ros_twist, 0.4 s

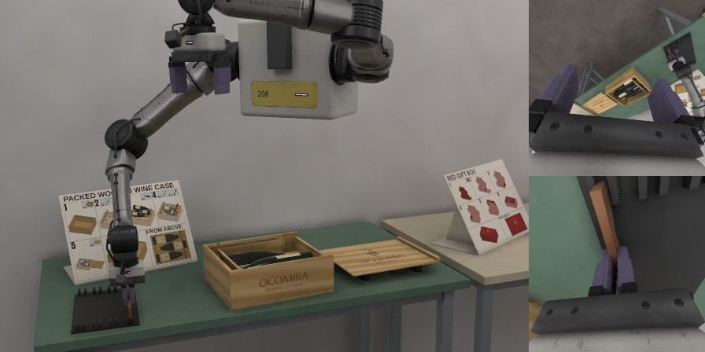R 399 -336 48, 0 0 -100, 72 -69 0, 7. L 607 111 662, 0 0 -100, 0 -100 0, 94. Base. Camera 1602 873 748, -83 -52 -21, -52 85 -2

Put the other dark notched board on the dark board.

right_twist: {linear: {x: 0.001, y: 0.002, z: 0.129}, angular: {x: 0.00, y: 0.00, z: 0.00}}
right_gripper: {position: 0.000}
left_twist: {linear: {x: 0.000, y: 0.000, z: 0.000}, angular: {x: 0.00, y: 0.00, z: 0.00}}
left_gripper: {position: 0.094}
cmd_vel: {linear: {x: 0.000, y: 0.000}, angular: {z: 0.000}}
